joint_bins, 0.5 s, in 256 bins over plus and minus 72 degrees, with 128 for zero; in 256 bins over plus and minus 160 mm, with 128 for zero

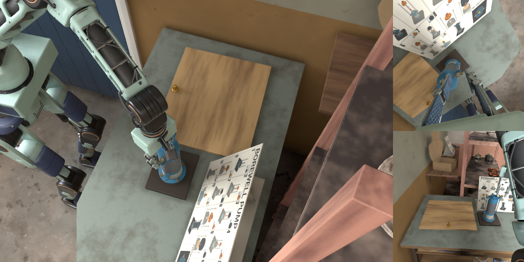R joints -11 44 -44 80 31 69 171, 578 -158 1054, 0 0 -100, -46 -89 0, 41. Torso joints 415. Base. Camera 799 -537 2054, -13 43 -89, 97 25 -2

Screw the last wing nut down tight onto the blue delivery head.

139 121 147 128 113 125 46 25 128 128 128 128
